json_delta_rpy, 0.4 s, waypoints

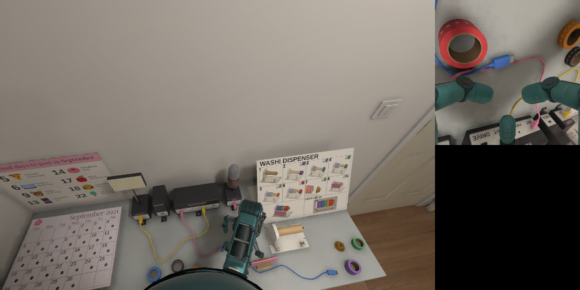R 380 -106 67, 9 52 -85, 15 83 53, 35, tips 0 -26 137, 22 13 136, -22 13 137. Base. Camera 108 -15 913, 67 -12 -74, -18 -98 0

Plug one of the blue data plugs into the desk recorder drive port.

{"arm": {"position": {"x": -6.3, "y": 1.9, "z": -17.3}, "rotation": {"roll": -0.1, "pitch": -0.3, "yaw": 26.9}, "thumb": {"thumb_x": 0.0, "thumb_y": 0.1, "thumb_z": 0.0}, "index": {"index_x": 0.0, "index_y": 0.3, "index_z": -0.1}, "middle": {"middle_x": 0.1, "middle_y": 0.0, "middle_z": -0.3}}, "base": {"forward": 0.3, "left": 0.0, "turn_left": 0.0}}
